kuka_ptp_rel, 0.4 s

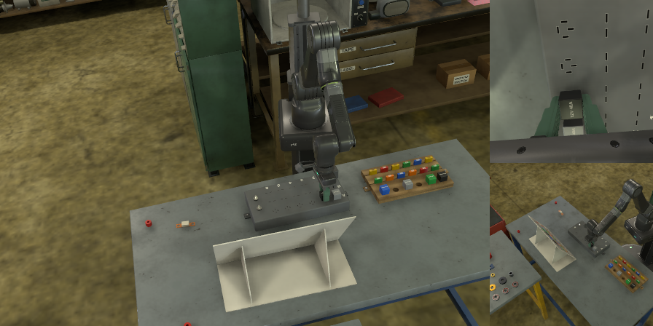R joints -9 44 81 0 55 85, 593 22 76, 0 0 -100, -97 -24 0, 27. Torso joints 501. Base. Camera 1976 -102 1406, -76 -8 -64, -2 100 -9

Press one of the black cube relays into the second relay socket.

PTP_REL {A1 -0.04, A2 0.45, A3 0.22, A4 0.01, A5 -0.64, A6 0.04}
GRIP(0.0)
